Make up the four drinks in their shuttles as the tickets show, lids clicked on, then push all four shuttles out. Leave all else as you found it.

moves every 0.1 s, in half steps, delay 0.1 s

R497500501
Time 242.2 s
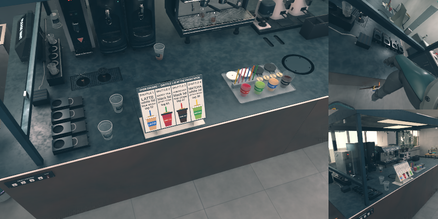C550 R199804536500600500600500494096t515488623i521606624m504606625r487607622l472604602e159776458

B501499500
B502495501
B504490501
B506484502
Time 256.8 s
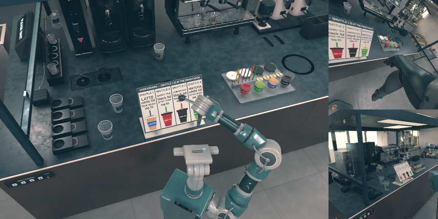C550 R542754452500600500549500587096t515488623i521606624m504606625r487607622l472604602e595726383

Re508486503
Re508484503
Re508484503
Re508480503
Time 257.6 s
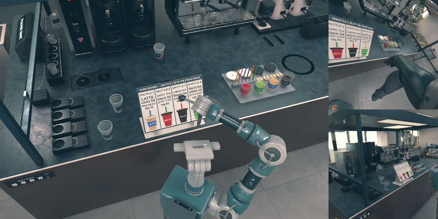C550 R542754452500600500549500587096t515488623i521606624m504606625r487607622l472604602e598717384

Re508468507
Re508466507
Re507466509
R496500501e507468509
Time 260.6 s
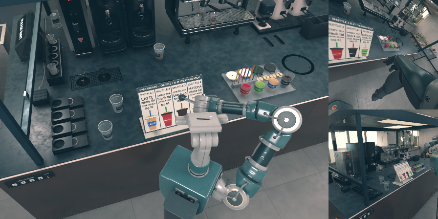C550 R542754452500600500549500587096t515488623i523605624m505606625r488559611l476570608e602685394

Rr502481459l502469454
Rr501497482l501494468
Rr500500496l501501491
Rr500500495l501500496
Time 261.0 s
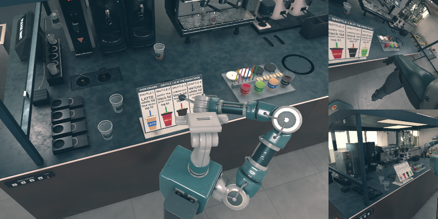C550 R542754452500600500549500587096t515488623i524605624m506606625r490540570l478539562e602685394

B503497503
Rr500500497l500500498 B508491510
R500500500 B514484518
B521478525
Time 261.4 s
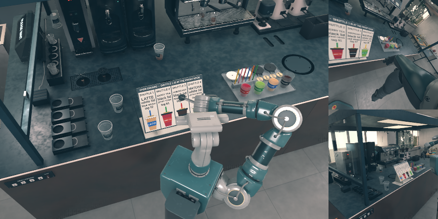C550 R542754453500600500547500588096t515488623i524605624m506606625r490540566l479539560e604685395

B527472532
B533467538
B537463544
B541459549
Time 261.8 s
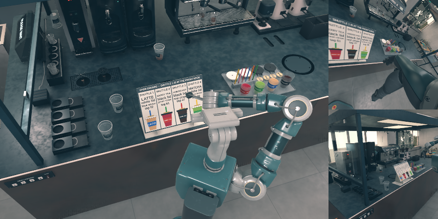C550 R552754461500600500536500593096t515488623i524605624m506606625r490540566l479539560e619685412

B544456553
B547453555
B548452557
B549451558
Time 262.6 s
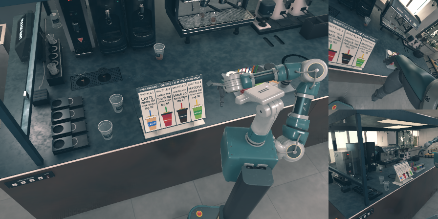C550 R569754487500600500505500600096t515488623i524605624m506606625r490540566l479539560e647685458

B539460547
B535464543
B531469537
B525474530
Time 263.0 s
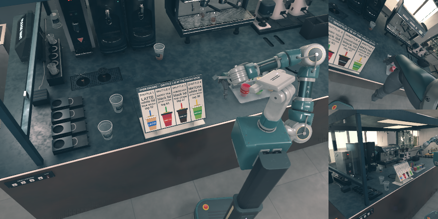C550 R573754501500600500490500599096t515488623i524605624m506606625r490540566l479539560e655685487

B519480523
B513486516
B507492509
hold
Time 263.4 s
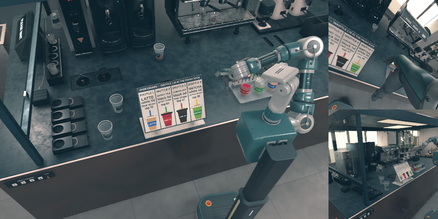C550 R574754506500600500485500599096t515488623i524605624m506606625r490540566l479539560e657685495

hold
hold
hold
hold
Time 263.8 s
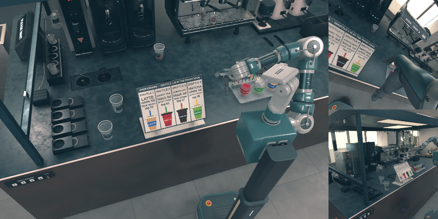C550 R574754505500600500485500599096t515488623i524605624m506606625r490540566l479539560e657685496

hold
hold
hold
R517508512500502500500
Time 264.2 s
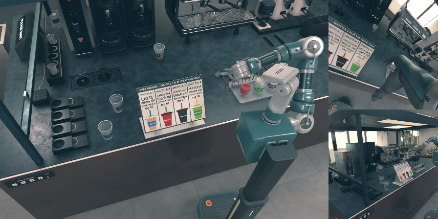C550 R574754505500600500485500599096t515488623i524605624m506606625r490540566l479539560e658685496

R538518530500504500500
R560526546500508500500
R572530555500508500500
R578534557500508500500e576532507
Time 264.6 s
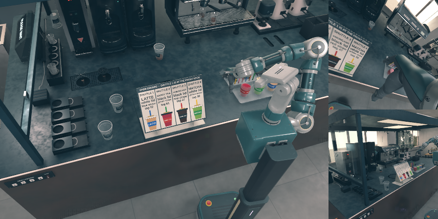C550 R584758513500600499489501599096t515488623i524605624m506606625r490540566l479539560e665688499

R576534556502508501500
R574532555503510499500
R573532557501510498500
R575532560501508498500e570540495
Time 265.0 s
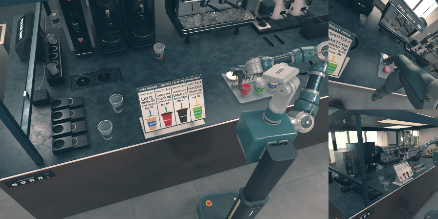C550 R603766528500600499496501600096t515488623i524605624m506606625r490540566l479539560e685699500

R575532558502508501500e567540489
R576532556502510501500e563544488
R576534556501510498500e560544487
R575532558501508498500e552542484
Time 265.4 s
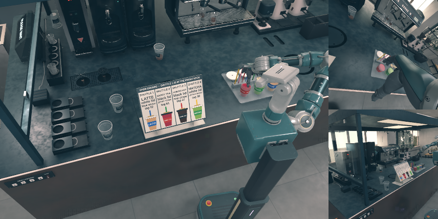C550 R618773540499600499502501600096t515488623i524605624m506606625r490540566l479539560e696705498

R573532559502508501500e548540483
R573532557502508501500
R575532558501510498500
R576532556501510498500
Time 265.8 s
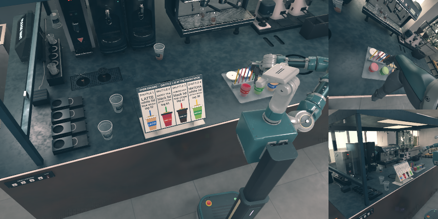C550 R635780553500600499508501600096t515488623i524605624m506606625r490540566l479539560e707714495

R573532557502508501500
R575532558502508501500e532548488
R575530558503510499500
R576532556503510499500
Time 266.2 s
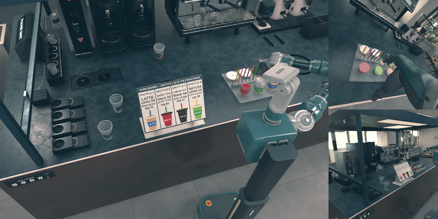C550 R653789568500600500515500599096t515488623i524605624m506606625r490540566l479539560e715725492

R576532556502508501500
R575532558500508500500
R575530558501508498500
R573530557503510499500
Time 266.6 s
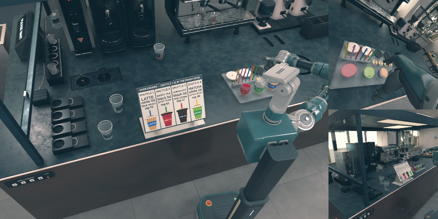C550 R668795579500600499520501598096t515488623i524605624m506606625r490540566l479539560e716729492

R573532557502510501500
R574536555502508501500
R570540554503508499500
R556552545503506499500
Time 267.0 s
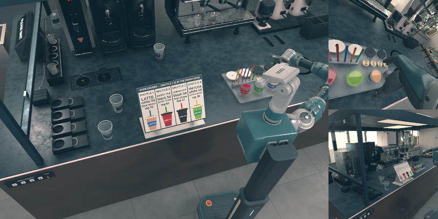C550 R685803592500600499527501596096t515488623i524605624m506606625r490540566l479539560e715734495

R541564533502504501500
R525562519
R512548508
R503532503
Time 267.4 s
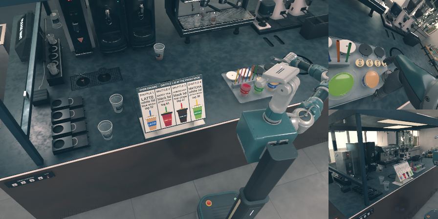C550 R694816599500600499529501596096t515488623i524605624m506606625r490540566l479539560e712740499

R500520500
R499510497
hold
hold
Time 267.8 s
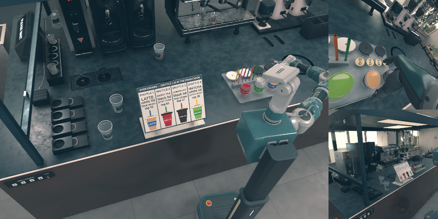C550 R694821600500600500529500596096t515488623i524605624m506606625r490540566l479539560e711743501

R497498497
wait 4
R496496494
R496496492
hold
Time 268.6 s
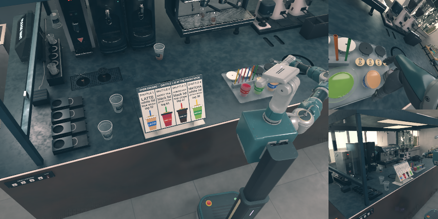C550 R694820600500600500529500596096t515488623i524605624m506606625r490540566l479539560e711743500

hold
hold
R500518500
R504540501501502498500e487518512
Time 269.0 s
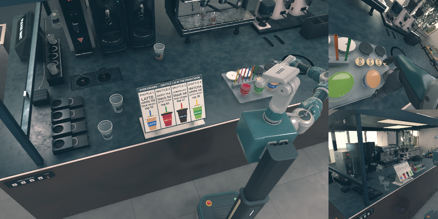C550 R694822600500600500529500596096t515488623i524605624m506606625r490540566l479539560e711744501

R504550499e483520517
R501546498e487522514
R499536497e490518511
R499522496
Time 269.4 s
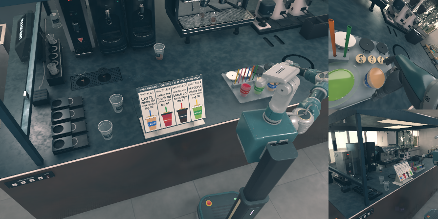C550 R695832600500600500530500595096t515488623i524605624m506606625r490540566l479539560e708747503

R498510495
hold
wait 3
Rt500505501i500491501m500494500
Rt500511501i500486501m500489500
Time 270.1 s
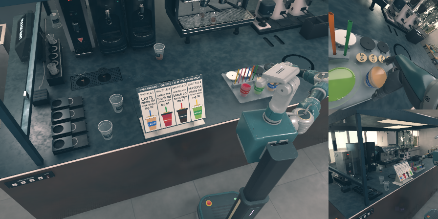C550 R695834600500600500530500595096t515488623i524605624m506606625r490540566l479539560e708748503

Rt500511501i500486500m500488500
Rt500513500i500503500m500488500
Rt499500500m500488500
Rt500498500m500488500
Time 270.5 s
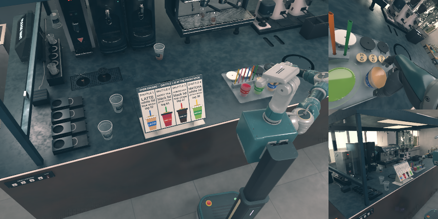C550 R695834600500600500530500595080t515499624i524594625m506593625r490540566l479539560e708748503

Rt500506501i499494501m500499500r500500499
Rt501520501i499489501m500499500r500500497l500501498
Rt501529500i499486501m500497499l501500497
Rt501524499m500491499r500500497l501500497
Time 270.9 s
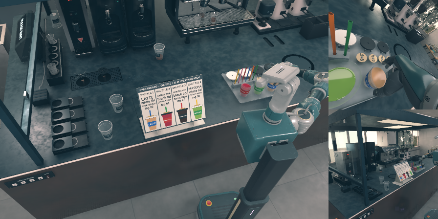C550 R695834600500600500530500595077t515501625i523595626m506591626r490540566l479539559e708748503

R499488497t500521499m500489499r500500497l501501497
R499468497r500500497l501500497
R497444497r500500497l500500498
R498422495t501519499r500500497l500500498
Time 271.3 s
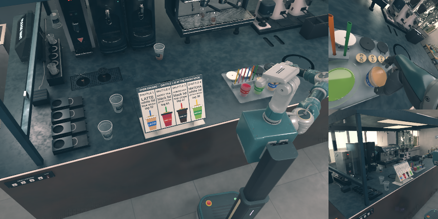C550 R695831600500600500530500595072t515505625i523593626m506590625r490540562l479540555e709747503

R498408495
R498400495i500491501r500501497l500501498e510466489
R496398494e505460491
R496394494499500502500
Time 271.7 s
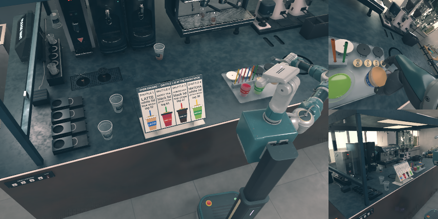C550 R695813600501600500530499595071t515506625i524593626m506590625r490540559l479540553e712740499

R496400480r500501499l500501499
R497406459
R496422437500498500500
R495444418r499501499l500501499e541488444
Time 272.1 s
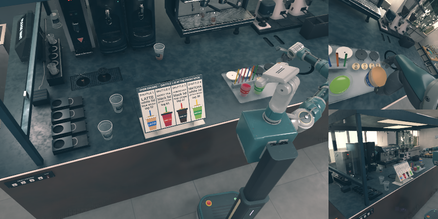C550 R695790594500600500530500595071t515506625i524593626m506590625r490541557l478541552e719732490

R493464415498498499500e539498444
R495478430
R494488456r500502499
R496496482
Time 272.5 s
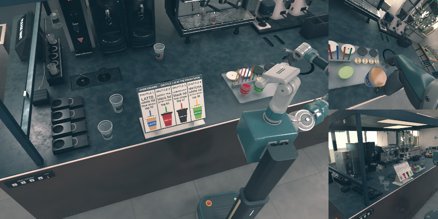C550 R695783579500600500529500596071t515505625i524593626m506590626r490542556l478542551e726733480

hold
hold
hold
B500501502
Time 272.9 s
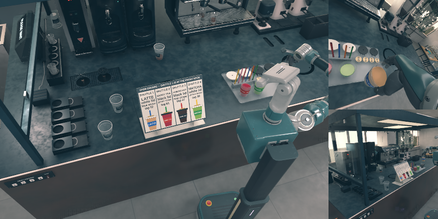C550 R694783578500600500529500596071t515505625i524593626m506590626r490543555l478542551e726733480

B502504506
B505509514
B508514522
B510519530
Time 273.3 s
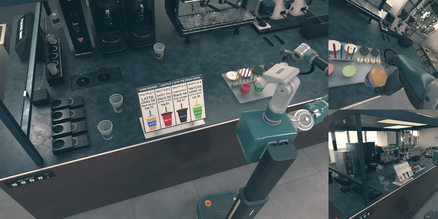C550 R690783580500600500527500596071t515505625i524593626m506590626r490543555l478542551e723733482

B512524536
B514528542
B516532549
B518535555
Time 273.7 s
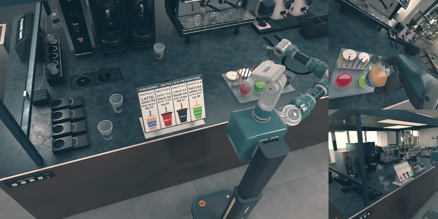C550 R661783590500600499517501599071t515505625i524593626m506590626r490543555l478542551e705733497

B519539560
B520542565
B521546570
B523548574
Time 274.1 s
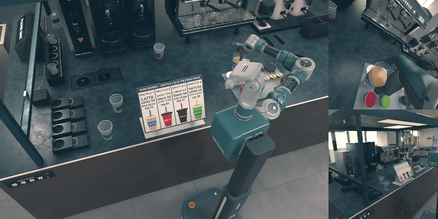C550 R612783601500600499499501600071t515506625i524593626m506590626r490543555l478542551e671733517

Rt502519499i499491501 B524550577
B524552580
B524554582
B525555583
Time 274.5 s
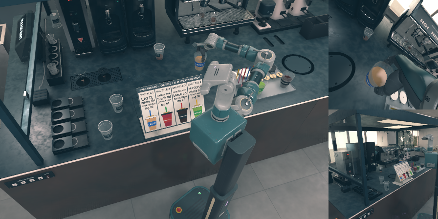C550 R537783600500600499473501596071t516505625i524593626m506590626r490543555l478542551e610733535

B525555584
B525554584
B525554583
B525553581
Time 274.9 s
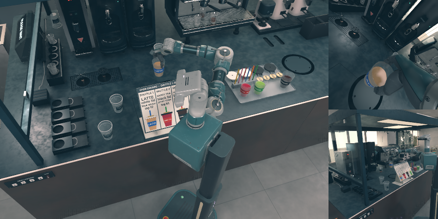C550 R476783584500600500452501588071t516505625i524593626m506590626r490543555l478542551e569733537

B524552579
B523551577
B523549574
B522545571
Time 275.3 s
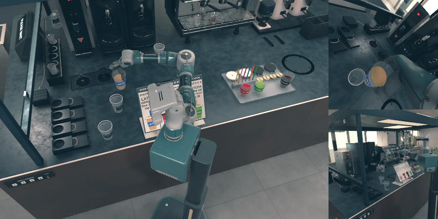C550 R416783552500600500432501574071t516505625i524593626m506590626r490543555l478542551e517733529

B520542566
B519539561
B518536555
B516532549
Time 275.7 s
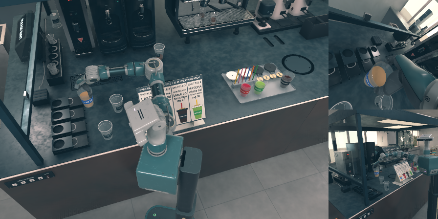C550 R373783515501600500419501559071t516505625i524593626m506590626r490543555l478542551e477733512

Rt500518499 B514528543
B512523536
B509518529
R504496499499500502500 B507514522
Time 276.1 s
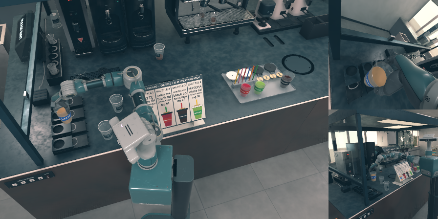C550 R349783485501600500412500547071t516505625i524593626m506590626r490543555l478542551e452733497

B505509515
R503496497 B503505507
hold
hold
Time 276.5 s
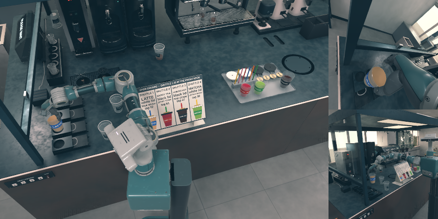C550 R341783474500600500410500543071t516505625i524592626m506590626r490543555l478542551e444733490

hold
hold
hold
R508516501
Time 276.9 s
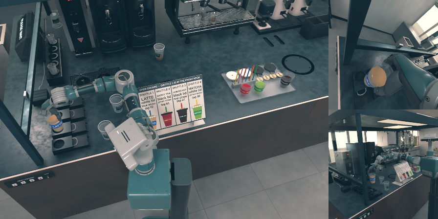C550 R341783474500600500410500543071t516505625i524592626m506590626r490543555l478542551e443733490

R516538508500502500500
R523560514
R524570517500504500500
R523574514
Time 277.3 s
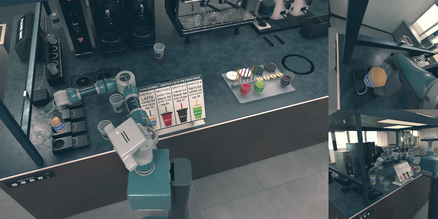C550 R344793476500600499410500544071t516505625i524592626m506590626r490543555l478542551e447738492

R518564508502502501500
R511550504
R506536500
R503524497
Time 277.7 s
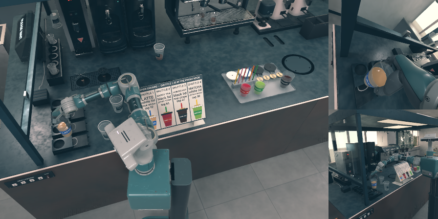C550 R347806478500600500411500545071t516505625i524592626m506590626r490543555l478542551e448741493

R501514496
R503506497
Rt499519499
hold
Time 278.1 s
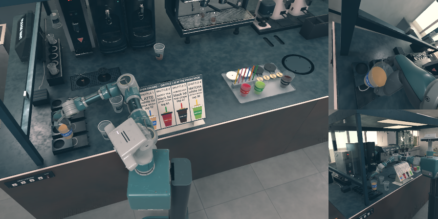C550 R347810478500600500411500545071t516505625i524592626m506590626r490543555l478542551e447742493

hold
hold
R479500488
R455506476
